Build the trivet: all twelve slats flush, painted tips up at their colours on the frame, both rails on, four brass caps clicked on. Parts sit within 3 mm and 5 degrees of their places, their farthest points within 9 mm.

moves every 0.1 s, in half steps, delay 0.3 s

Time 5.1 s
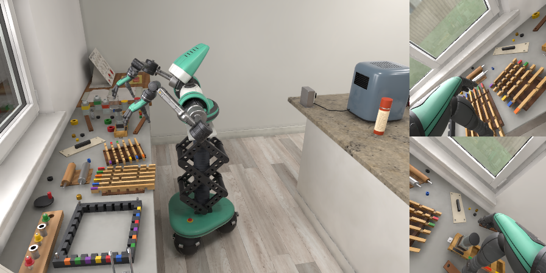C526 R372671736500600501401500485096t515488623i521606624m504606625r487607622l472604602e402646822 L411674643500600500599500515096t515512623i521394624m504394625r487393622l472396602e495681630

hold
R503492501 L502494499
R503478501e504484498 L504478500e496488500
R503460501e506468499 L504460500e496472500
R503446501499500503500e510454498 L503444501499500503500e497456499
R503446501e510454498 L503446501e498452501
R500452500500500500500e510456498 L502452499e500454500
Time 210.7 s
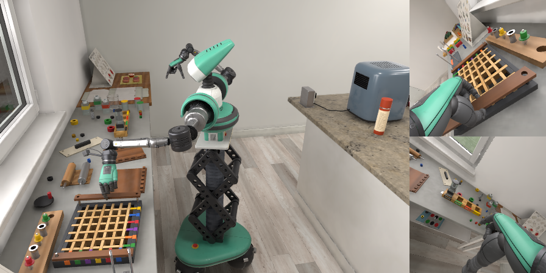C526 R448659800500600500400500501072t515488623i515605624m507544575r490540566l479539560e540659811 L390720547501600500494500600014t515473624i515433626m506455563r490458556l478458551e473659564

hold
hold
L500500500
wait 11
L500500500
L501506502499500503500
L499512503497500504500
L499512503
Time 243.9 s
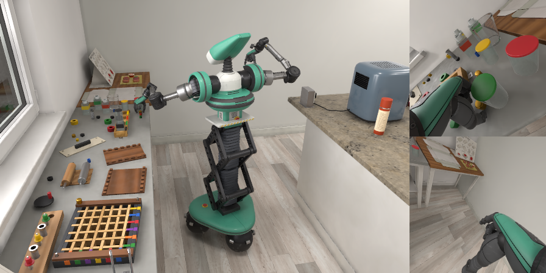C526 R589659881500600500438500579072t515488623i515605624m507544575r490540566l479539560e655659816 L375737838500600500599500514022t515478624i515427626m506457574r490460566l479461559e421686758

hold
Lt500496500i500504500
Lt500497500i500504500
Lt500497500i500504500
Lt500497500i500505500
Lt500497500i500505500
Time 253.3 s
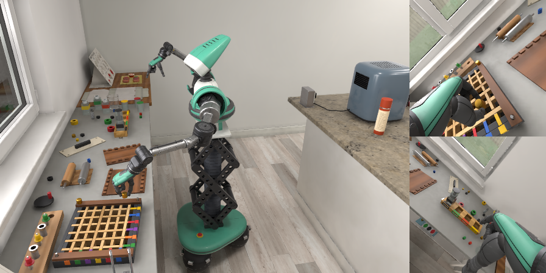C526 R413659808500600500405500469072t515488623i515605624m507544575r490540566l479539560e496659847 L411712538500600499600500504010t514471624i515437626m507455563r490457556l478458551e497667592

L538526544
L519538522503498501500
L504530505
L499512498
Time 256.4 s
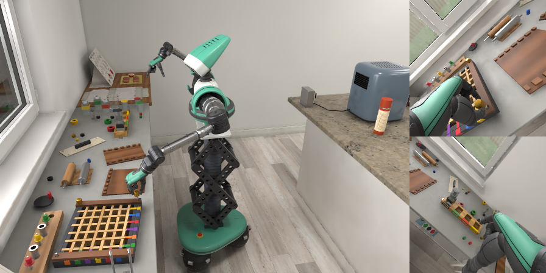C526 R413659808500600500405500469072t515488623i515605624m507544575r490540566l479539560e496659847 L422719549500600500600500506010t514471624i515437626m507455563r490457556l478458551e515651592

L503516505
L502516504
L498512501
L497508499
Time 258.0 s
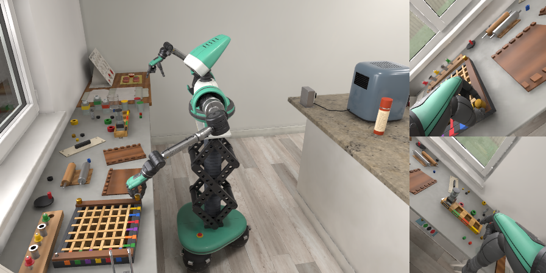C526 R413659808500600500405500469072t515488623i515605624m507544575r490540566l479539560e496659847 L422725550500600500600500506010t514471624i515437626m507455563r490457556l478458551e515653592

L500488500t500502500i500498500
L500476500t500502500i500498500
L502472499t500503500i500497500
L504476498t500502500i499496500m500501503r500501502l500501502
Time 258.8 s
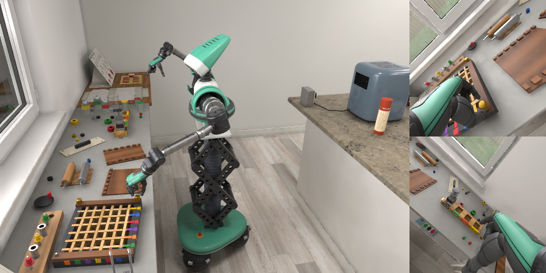C526 R413659808500600500405500469072t515488623i515605624m507544575r490540566l479539560e496659847 L422720549500600500600500506016t515475624i515432626m507455564r490458557l478459551e516651592

Lr500499503l500500503
Lt500501500m500500502r500500502
Lm500499502r500500502l500500502
hold
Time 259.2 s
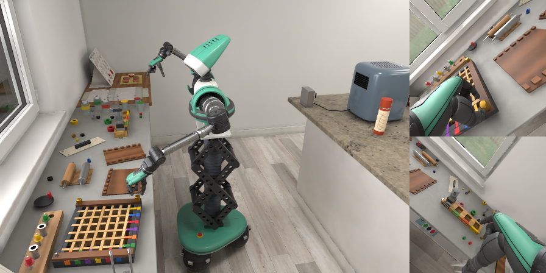C526 R413659808500600500405500469072t515488623i515605624m507544575r490540566l479539560e496659847 L423720549500600500600500506015t515474625i515431626m507458571r490460563l479460557e516651592

Lr500500501
Lm499499501
L500500500
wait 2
Lt501494500i500505500
L500500500t501493500i500506500
L500502500t500493500i500506500
Lt500494500i500507500
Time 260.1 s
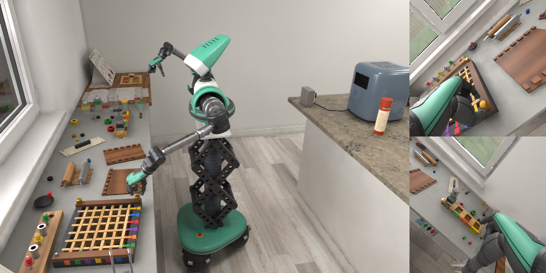C526 R413659808500600500405500469072t515488623i515605624m507544575r490540566l479539560e496659847 L423720549500600500600500506017t514475625i515431626m506457574r490460566l478461560e516651592

L502502499t500494500i501507500
L502502499t500494500i501507500
L500502500t500494499i501507499
Lt500494499i501507499
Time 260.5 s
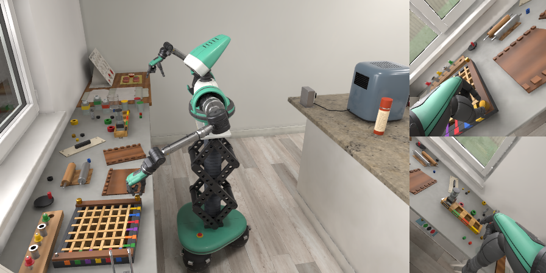C526 R413659808500600500405500469072t515488623i515605624m507544575r490540566l479539560e496659847 L422720549500600500600500506005t515467625i515438626m506457574r490460566l478461560e516651592

L500502500t500497499i500503499
L500504500t500494498i501507498m500500498r500500498l501500499
L500506500t501490497i502511496m501500497r500500497l501500497
L502510499t501490497i502511496m501500497r500500497
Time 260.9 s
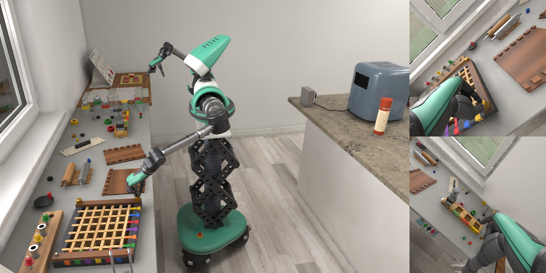C526 R413659808500600500405500469072t515488623i515605624m507544575r490540566l479539560e496659847 L423721549500600500600500506000t515460624i517446626m506456574r490460566l478461560e516651592

L504516498t501489496i502512495m500500497r500500497l501500497
L504520500m500500497r500500497
L504524500m500500497r500500497l500500498
L504530498i502512496m500500497r500500497l500500498
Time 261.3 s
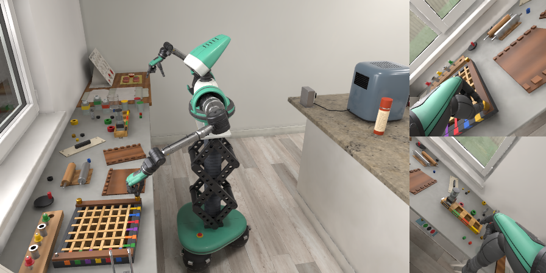C526 R413659808500600500405500469072t515488623i515605624m507544575r490540566l479539560e496659847 L422721549499600500600501506000t515458624i517448625m507456571r490460563l479460557e515652592

L504534498m500500497l500500498
L505540497m500500497r500499497l500499498
L505544497m500500497l500499498
L505546497
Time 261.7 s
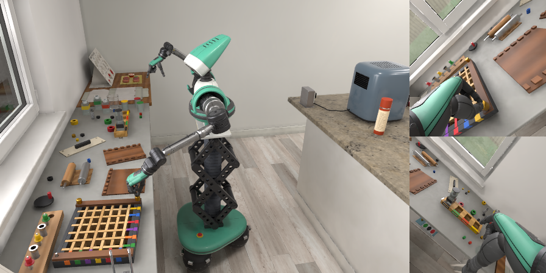C526 R413659809500600500405500469072t515488623i515605624m507544575r490540566l479539560e496659847 L422721549498600500600502507000t515458624i517448625m506456568r490460560l479460554e516651592

L506552499
L497506493502500499500m500499499r500499499l500499499
hold
L496508491
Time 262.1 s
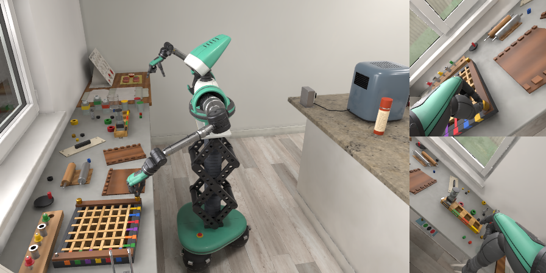C526 R413659809500600499405500469072t515488623i515605624m507544575r490540566l479539560e496659847 L422721549497600499600503507000t515458624i517448626m506456564r490459557l478459552e515652592

Lr499499499
hold
hold
Lr500499500
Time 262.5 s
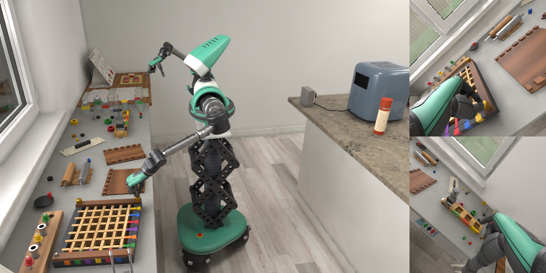C526 R413659808500600500405500469072t515488623i515605624m507544575r490540566l479539560e496659847 L422721548497600500600503507000t517458624i517448626m506455563r490458556l478458551e516652592

hold
hold
hold
R476522511500514500500t500502501i500494502 L500490500499500498500
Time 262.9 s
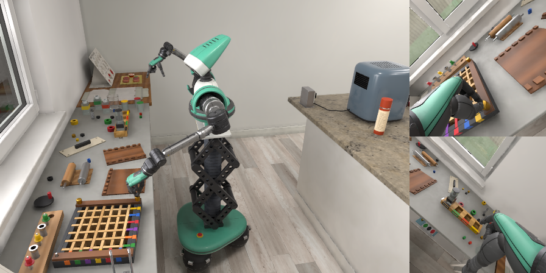C526 R413659808500600500405500469072t515488623i515605624m507544575r490540566l479539560e496659847 L422721549497600500600503507000t516458624i517448626m506455563r490457556l478458551e515652592

R450548526500530500500t500507502i500487502 L502470504498500496500t500494498i501507497m500500501r500501501l500500501
R427570538500544500500t500512501i500484501 L504450522498500496500t500503500i499498499m500501506r500501502l500500503
R416582546500552500500t500513501i500489500 L510444544501502497500t500511501i498489500m500501509r500503506l500501505
R410590553500556500500i500490500 L514442558501504497500t500512501i498488500m500499507r500502508l501502506
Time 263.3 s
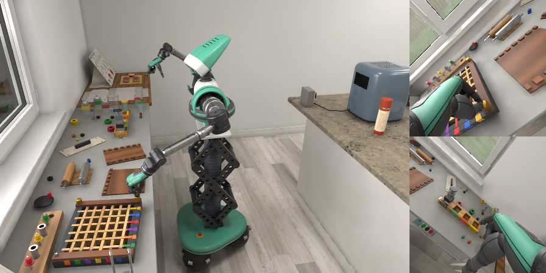C526 R410662810500600500403500476069t515489623i515602625m507544575r490540566l479539560e497659847 L422720549498600500600502507000t515458624i517448626m506455563r490457556l478458551e516651592

R408592554501558502500i500488500 L516442563m500499504l501502505
R407590552501558502500t500504499i500489500 L516444563500502500500t500504500m500500502r500500504
R407590550501558502500t500508499i500490499 L517446560500504500500
R407590550501558502500t500509500i500494500 L515446561m500501501l500500501
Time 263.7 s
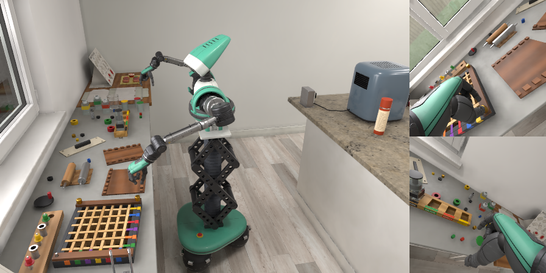C526 R392679819501600499401501512046t515503625i515585626m507544575r490540566l479539560e492657847 L424708558500600499600500505007t515468625i516438625m506455572r490460563l478460557e521643594

R407590550501558502500t500510500 L515446561502504499500
R407590552501558502500t500510500 L515444561
R409592551503558501500t500502499i500496499e395516461 L516444563503504501500e530462530
R416594546503556501500t501513498i502485497m500500497r500500498l500500498 L516444563
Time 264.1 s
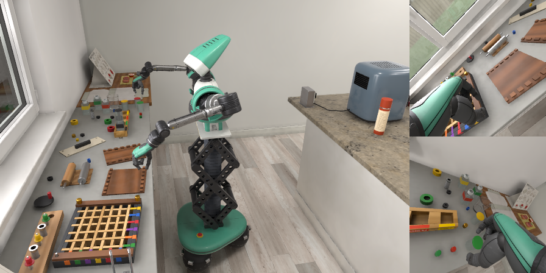C526 R373697830501600499414501551032t515512625i515573625m507544575r490540566l479539560e478657846 L428697571500600499600500503010t515470624i515436625m507456574r490460566l478461559e528632599

R426590539503548501500t500503500i500501500m499500500r499500500l501500500 L515446561502502499500
R453588527501530502500t500507499i500497499m499500500r499500500l500500499 L515446561502504499500
R479576512501514502500t499498500i499508501m500500501r500500501l500500501 L515444561
R495546504t499498501 L518444562500504500500
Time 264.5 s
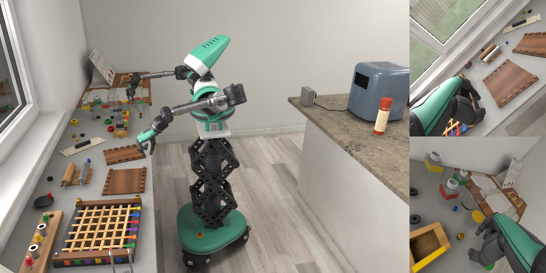C526 R355717840501600499441501581016t516523624i516564624m507544573r490540565l479539559e457661838 L431685584500600499600500501010t515471624i515436625m507456574r490460566l478461560e535624606

R500516500 L518444562e527502516
L518446562502504499500e526514508
L515446561e521520501
L513450556502504499500e514520498
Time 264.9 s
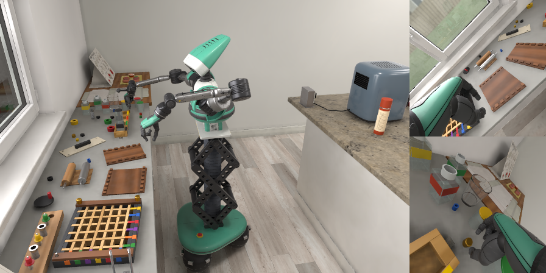C526 R351730842501600499449501586021t515522624i515571625m506544574r490540566l479539560e448666832 L435673597500600499600500499010t515471624i515436625m507456574r490460566l478461560e541620612

L511456548e508524489
L507474530e504518489
L503490512
hold
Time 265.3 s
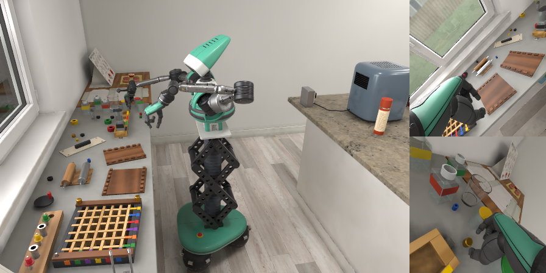C526 R351730842500600500449500586022t515521625i515572625m506544574r490540566l479539560e448666832 L438662609500600499600500496010t515471624i515436625m507456574r490460566l478461560e546623613

hold
hold
hold
R498514496
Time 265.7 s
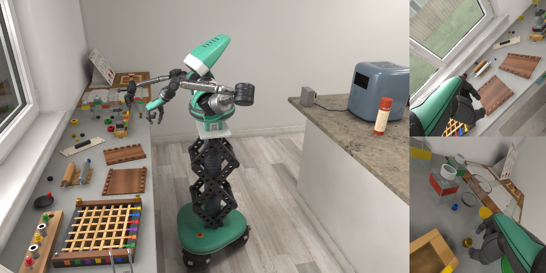C526 R351730842500600500449500586022t515521625i515572625m506544574r490540566l479539560e448666832 L439660612500600499600500496010t515471624i515436625m507456574r490460566l478461560e546626612

R497528493501500502500
R497530495
R498526496
R499522498
